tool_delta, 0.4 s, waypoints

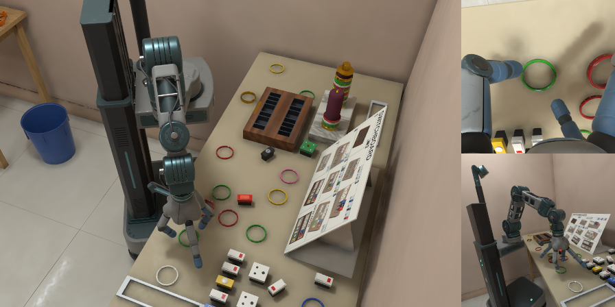R -125 1084 701, 0 100 0, 95 0 31, 62, tips 0 -41 157, 123 0 138, 0 41 157, -124 0 138. Base. Camera 1134, 0 74 67, 100 0 0

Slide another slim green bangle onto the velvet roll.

R501501533500500503496t500503501i501500499m500497501r500500500 B500500500
